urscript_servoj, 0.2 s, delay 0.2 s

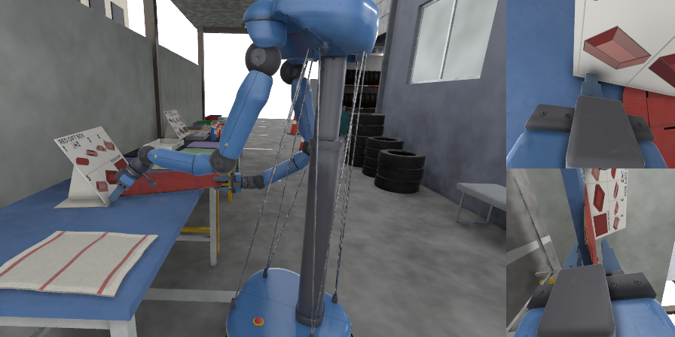R joints -8 -24 83 -41 40 -56, 401 -76 803, 84 54 0, -1 1 100, 40. L joints 4 16 79 -20 -60 32, 656 318 827, 55 33 -77, 51 -86 0, 0. Torso joints 681. Base. Camera -207 1075 1232, 33 -91 -26, -94 -35 3
servoj([-0.1406, -0.4257, 1.4456, -0.7200, 0.6906, -0.9832]) # right
rq_move(147) # right
servoj([0.0643, 0.2745, 1.3867, -0.3463, -1.0479, 0.5533]) # left
rq_move(255) # left
set_torso([0.681])
set_base([0.000, 0.000, 0.0000])

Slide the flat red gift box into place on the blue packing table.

servoj([-0.0582, -0.4357, 1.4452, -0.9034, 0.7989, -0.8524]) # right
rq_move(202) # right
set_base([0.000, 0.000, 0.0002])
